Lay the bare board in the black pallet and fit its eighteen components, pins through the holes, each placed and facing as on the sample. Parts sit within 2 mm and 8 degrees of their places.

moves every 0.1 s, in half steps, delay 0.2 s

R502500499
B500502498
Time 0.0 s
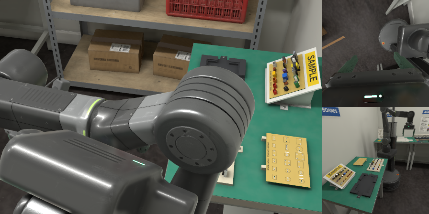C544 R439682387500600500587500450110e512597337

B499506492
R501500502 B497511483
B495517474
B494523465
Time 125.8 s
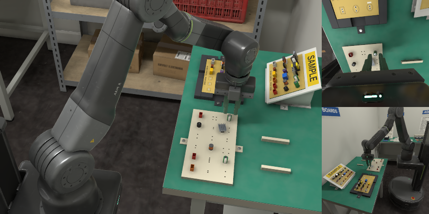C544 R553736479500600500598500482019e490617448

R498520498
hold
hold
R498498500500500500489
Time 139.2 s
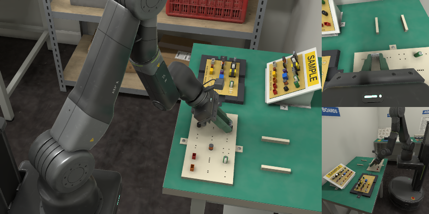C544 R552741469569571488483500402021e487616449

hold
hold
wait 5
R482482499
R468466502502506502500
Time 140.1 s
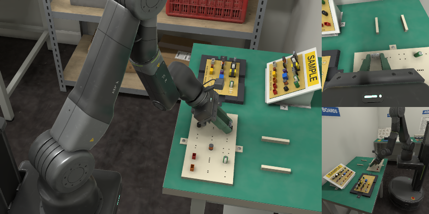C544 R552741469569571488483500402028e487616449

R474464500513528507500
R490474497523550516500
R502484494530564522500
R505492492532568524492
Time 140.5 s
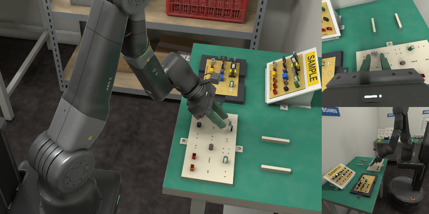C544 R548735469564575483469505405028e480612448

R508494493532568524500
R508494495532568524500
R506494496532570524500
R506492498532570522500
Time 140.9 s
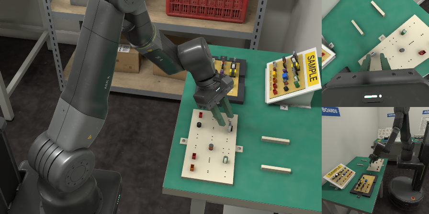C544 R550733468540589477427516434028e477611448

R508490499532568522500
R508492499532568524500
R508492501532564522500
R508496501527556518500
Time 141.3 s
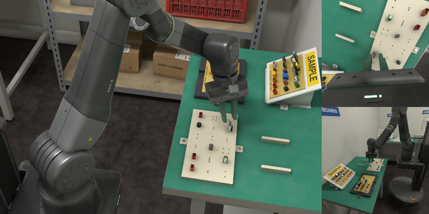C544 R551731468514598486402512482020e482612445

R504512502517536513500
R502526500506516506500
R500522500
R498508498
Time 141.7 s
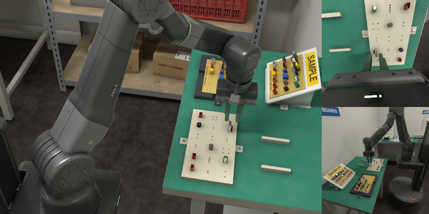C544 R553732469501600499401501516020e487613442

hold
R498496496502500500500
R498498498
hold
